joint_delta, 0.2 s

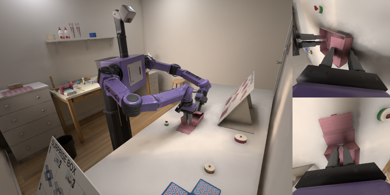R joints 66 32 101 92 -79 -95 11, 518 -69 45, 5 17 -98, -97 24 0, 16. L joints 68 33 96 71 -40 -76 30, 548 65 42, -17 -67 -73, 18 70 -69, 44. Torso joints 750. Camera 666 -903 552, -43 82 -37, 90 43 -9

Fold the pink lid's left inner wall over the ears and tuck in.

R493495498489494507491503 L527489475514448500555496
